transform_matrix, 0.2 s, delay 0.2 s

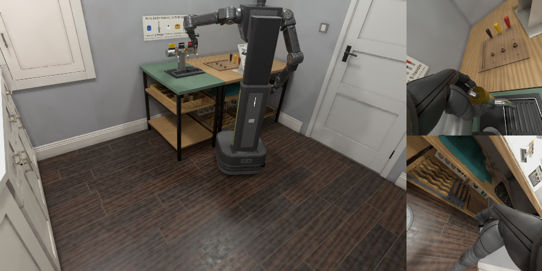R 164 -298 660, -7 -19 -98, 99 13 -10, 81, tips 13 -10 103, 18 89 104, 3 90 105, -11 90 102, -24 88 86. L 536 420 988, -1 2 -100, -88 47 2, 26, tips 18 -21 104, 19 -63 106, 3 -57 104, -8 -34 48, -18 -34 43. Base. Camera -1793 637 1515, 83 -12 -55, -12 -99 5
right matrix: -0.150 0.986 -0.073 0.164 0.973 0.134 -0.186 -0.298 -0.174 -0.099 -0.980 0.660; gripper: 0.081; thumb: 0.013 -0.010 0.103; index: 0.018 0.089 0.104; middle: 0.003 0.090 0.105; ring: -0.011 0.090 0.102; little: -0.024 0.088 0.086
left matrix: -0.468 -0.884 -0.011 0.536 -0.884 0.468 0.016 0.420 -0.009 0.018 -1.000 0.988; gripper: 0.026; thumb: 0.018 -0.021 0.104; index: 0.019 -0.063 0.106; middle: 0.003 -0.057 0.104; ring: -0.008 -0.034 0.048; little: -0.018 -0.034 0.043
base: 0.000 0.000 0.000

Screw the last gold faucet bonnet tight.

right matrix: -0.149 0.986 -0.071 0.164 0.973 0.134 -0.186 -0.298 -0.174 -0.097 -0.980 0.660
left matrix: -0.855 -0.518 0.002 0.536 -0.518 0.855 -0.004 0.413 0.001 -0.004 -1.000 0.989; gripper: 0.000; thumb: 0.015 -0.044 0.096; index: 0.019 -0.045 0.102; middle: 0.004 -0.046 0.100; ring: -0.009 -0.035 0.047; little: -0.018 -0.035 0.043
base: 0.000 0.000 -0.001
